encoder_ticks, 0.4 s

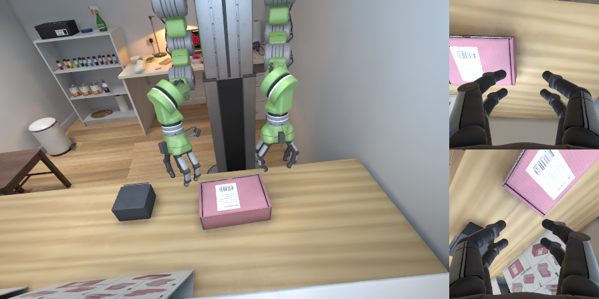R joints 1 -17 62 65 40 -117 -4, 537 -199 192, 24 1 -97, 71 68 18, 60, tips 19 -38 146, 18 38 147, -18 38 147, -18 -38 146. L joints -13 -17 79 38 38 -117 -35, 521 101 192, 10 1 -99, -5 100 0, 60, tips 18 38 147, 18 -38 146, -18 -38 147, -18 38 147. Torso joints 779. Base. Camera 1017 -51 683, -77 -1 -64, 6 99 -9
2054,1853,2748,2786,2503,716,2005,60,19,-38,146,18,38,147,-18,38,147,-18,-38,146,1897,1858,2951,2485,2475,716,1651,60,18,38,147,18,-38,146,-18,-38,147,-18,38,147,779,0,0,2048

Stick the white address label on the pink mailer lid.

done
